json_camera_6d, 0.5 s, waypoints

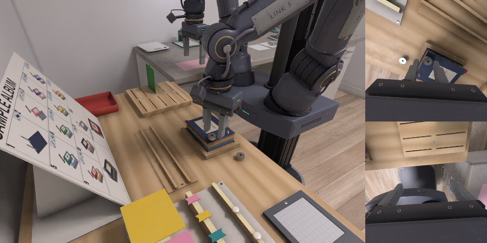R 44 -252 820, 2 83 56, -46 -49 74, 110. L 84 22 560, 2 83 56, -76 -35 55, 33. Base. Camera 413, -2 -83 -56
{"right": {"position": [0.044, -0.252, 0.820], "rotation": [-0.886, 0.277, -0.372, -0.463, -0.488, 0.740], "gripper": 0.110}, "left": {"position": [0.084, 0.022, 0.560], "rotation": [-0.647, 0.440, -0.623, -0.762, -0.347, 0.547], "gripper": 0.033}, "base": [0.000, 0.000, 0.000]}

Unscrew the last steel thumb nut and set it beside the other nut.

{"right": {"position": [0.043, -0.251, 0.820], "rotation": [-0.886, 0.276, -0.373, -0.463, -0.487, 0.740], "gripper": 0.110}, "left": {"position": [0.080, 0.034, 0.571], "rotation": [-0.992, 0.093, -0.089, -0.126, -0.551, 0.825], "gripper": 0.034}, "base": [0.000, 0.000, 0.000]}
